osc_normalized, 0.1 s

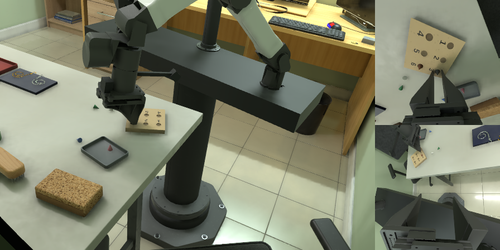R 207 -162 184, 42 45 -79, 9 -89 -46, 75. L 461 100 26, 12 -7 -99, 41 91 -1, 18. Camera 998 587 508, -71 -43 -56, -58 81 11

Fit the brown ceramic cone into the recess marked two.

[0.000, 0.000, 0.000, 0.000, 0.000, 0.000, -1.00, -0.005, -0.001, 0.015, 0.002, -0.004, -0.007, 0.52]
